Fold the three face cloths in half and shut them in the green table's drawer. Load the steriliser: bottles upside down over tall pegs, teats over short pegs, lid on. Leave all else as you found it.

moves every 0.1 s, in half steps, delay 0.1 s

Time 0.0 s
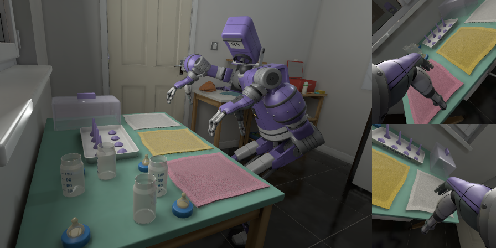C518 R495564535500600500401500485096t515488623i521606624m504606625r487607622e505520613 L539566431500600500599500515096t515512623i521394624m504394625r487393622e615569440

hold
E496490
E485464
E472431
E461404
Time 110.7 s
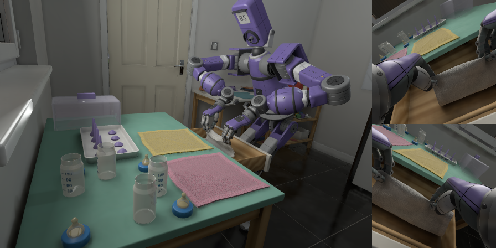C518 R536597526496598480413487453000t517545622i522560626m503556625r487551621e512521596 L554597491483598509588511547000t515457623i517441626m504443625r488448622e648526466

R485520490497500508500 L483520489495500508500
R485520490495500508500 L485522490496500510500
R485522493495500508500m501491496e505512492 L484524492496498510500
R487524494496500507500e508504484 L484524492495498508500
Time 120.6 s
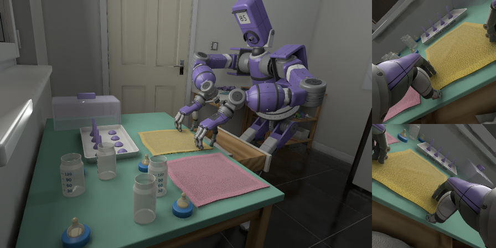C518 R505590502494600497410493457048t514515624i521578625m504578625r487578622e519513582 L525590458493600497588507547048t515485624i521422626m504422625r487422622e623530465

Rt503528494i500486498m500492499r500498500 L500508500499500502500t503467492i499516497m500509498r500503500
Rt503527492i500485497m500490498r500496500 L498504499t502474492i499514497m500510498r500504500
R502502501499500502500t501517494i500487497m500491498r500494500 Lt501489497m500509499r500506500
Rt500505499i500492498m500492499r500492500 Lt499501502i500505500m500506500r500507500
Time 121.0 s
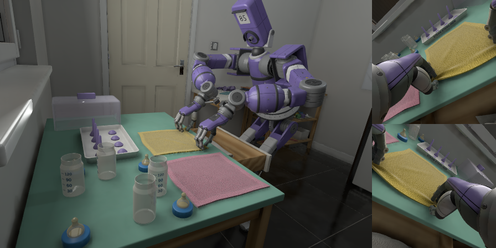C518 R504590501493600497410492457012t517541619i521565624m504571624r487573622e519513582 L524590458493600496588508547007t517456618i520436623m504430623r487428622e624531465

Rt499497503i500496500m500496501r500493500 Lt499505503i500503500r500507500
R500502500t499495503i499497500r500495500 L503502499499500502500t499506503m500502501r500506500
Rt499495503r500496500 Lt499506503i500502500r500505500
R502502501499500502500t499495502i500498500r500496500 Lt499505502i501501500
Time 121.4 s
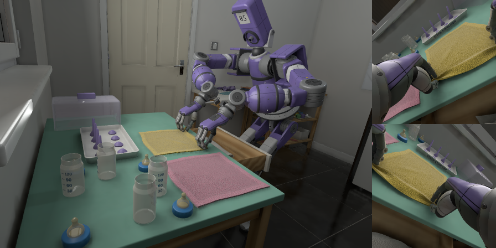C518 R505590501492600496410491457007t517542620i521563624m504564624r487564622e519513582 L524590458492600496588509547008t516459621i520437624m504435624r487436622e624531465

Rt499495502i500499501 Lt500504501
Rt500498500i500498500m500499500 Lt500501500i500502500m500502500r500501500
Rt500504499i500495499m500497500r500499500 Lt500495499i500504500m500503500r500501500
R500504500t501508498i500494499m500496500r500499500 Lt501490497i500506498m500504499
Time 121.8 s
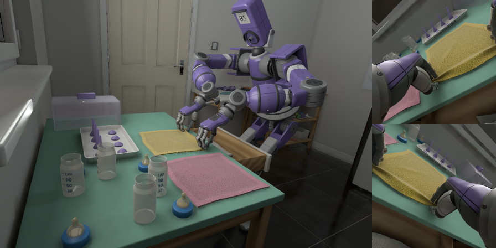C518 R505590502491600495410490458012t516536622i521563625m504564624r487561622e519513582 L525590457491600496588510547013t516464622i521437624m504435624r487439622e624531465

Rt501515495i500490497m500495499 L500504500500500500500t502483493i500511496m500507498r500501500
Rt502518493i499487496m501493498r500498500 Lt502482492i499513495m500508497r500502500
R502504501500500500500t502517492i499486495m501493498 Lt502483492i499514495
Rt502517492i499485495m500492498r500498500 L501504503500500500500t502483492m501506498
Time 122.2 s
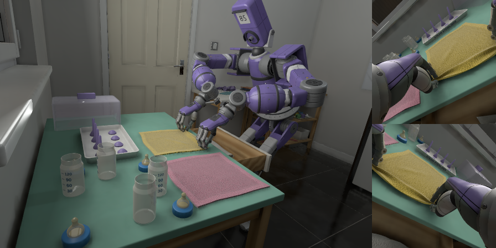C518 R504590501491600495410490458003t517543621i521561625m504562624r487559622e519513582 L524590457491599495588510547003t516457620i521439624m504439624r487441622e624531465

Rt502518491i500484494m500492497r500498500 Lt502483492i499515495m501506498
Rm500492497 L502502501t502482492r500501500
Rt502519491i499483494m501491497 L502504501500500500500i499516495m500507498
Rr500499500 Lr500501500
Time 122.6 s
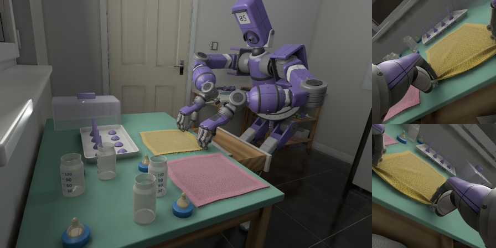C518 R504590501491599495410489458002t517544621i522561625m504561625r487557622e519513582 L524590457491599495588510547002t516457621i520439624m504440624r488442622e625531465

Rr500499500 Lt503481491i500517494r500502500
Rt502520490i499482493m500491496r500498500 Li500517494m500508498
Lt503480491
Lm501508497r500501500
Lt502479490i499518494r500501500
hold
Li499519493m500508496r500501500
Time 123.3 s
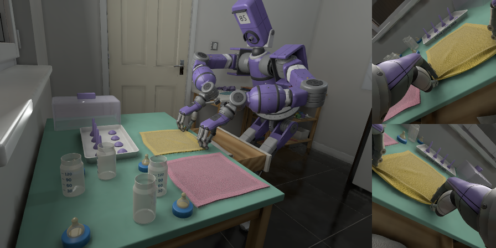C518 R504590501491599495410489458002t516544621i520561625m504560625r487555622e519513582 L525590457490599495588511547001t516457622i521439625m505442625r488445622e625531465

Lt502478490r500501500
R502500501 L501500503m500509497
R502490501 L499490502502500497500t502478489r500501500
R500478500502498497500 L499478502503500495500t502478489i498520493r500501500
R496468500503496495500 L498468499503500495500t502477488i498520492m500509496e493480496
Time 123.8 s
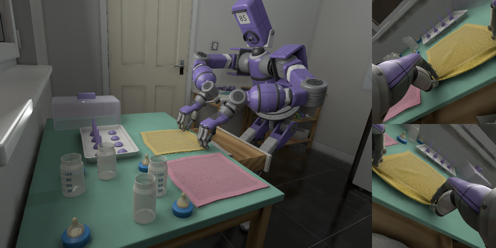C518 R505589501491600496410490457002t516543621i520560625m504560625r487555622e519513582 L525589458492600496588509547001t517457622i522439626m504442625r488446622e625530465

R496464500503498495500 L498464499r500501500e493478496
R497464498502498497500 L498464499500500496500t502476488i498520492m501509496r500501500
R497466498502498497500 L500466500500500496500
R498466499502498497500 L500464500502500497500
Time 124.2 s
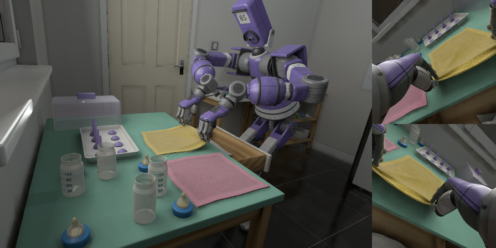C518 R504581501495600497411494455002t516543621i520560625m504560625r487555622e518508584 L525581457495600497588506547001t516457622i521440626m504443625r488447622e624527464

R497464498 L500466500502500497500
R497466498502498497500 L500466500502500497500
R497468501 L500466500
R496466500502500497500 L500466500502500497500
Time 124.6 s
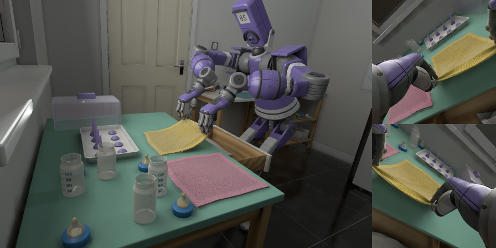C518 R504574501497600499411497454002t516543621i520560625m504560625r487555622e517504585 L525574458497600498588503547001t516457622i520440626m505443625r488448622e623524463

R498464499502498497500 L500466500
R498466499m501491497 L500466500502500497500
R498470499499498497500 L500468500
R498476499t502521490 L500476500
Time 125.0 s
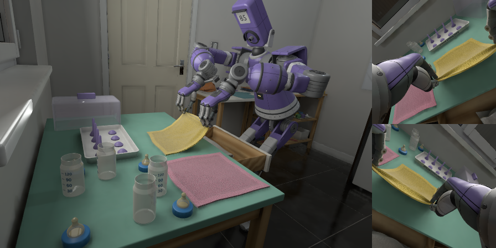C518 R503566501499600500412499453002t516543621i520560625m504559625r487555622e517500586 L525566458499600500588501547001t516457622i520440626m505443625r488448622e622521463

R498486499501500498500 L500486500501500498500
R498492499
Ri500482493m500491496r500499500
hold
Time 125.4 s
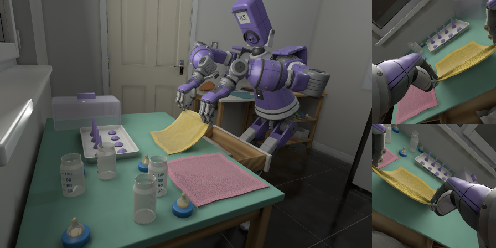C518 R503563501500600500412500453002t517543622i520560625m504559625r487555622e517498586 L525563458500600500588500547001t516457622i520440626m505443625r488448622e622520463

Rt502522489
hold
R502492501 L502490501
R503476502501500498500 L503474502
R505462503 L507462504501500498500
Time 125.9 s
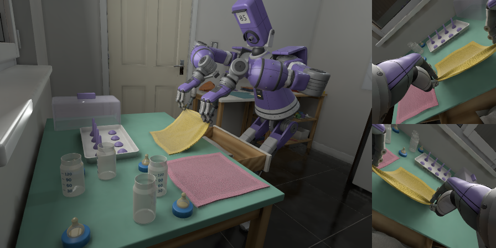C518 R503562501500600500412500453002t517543622i521560625m503559625r487554622e517497586 L525562458500600500588500547001t516457622i520440626m505443625r488448622e622520463

R507458504501500498500 L510458506
R508458505502500497500 L511458505500500496500
R510456506502500497500 L513458506e504480498
R515460510502500497500 L517462511502500497500e507476497
